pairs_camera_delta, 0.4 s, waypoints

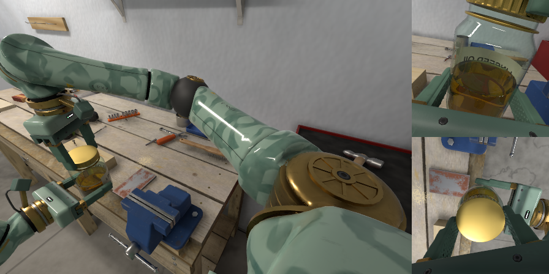R -300 41 435, 3 81 58, -13 58 -80, 67. L -303 119 502, 51 -40 76, 86 34 -39, 78. Camera 502, 0 -83 -56

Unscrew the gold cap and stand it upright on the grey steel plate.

R: position x=+1 y=-5 z=-4 rotation rx=+2.4 ry=-26.2 rz=-20.1 grip=-10 | L: position x=+1 y=+4 z=+1 rotation rx=-0.3 ry=-0.3 rz=+0.2 grip=-10
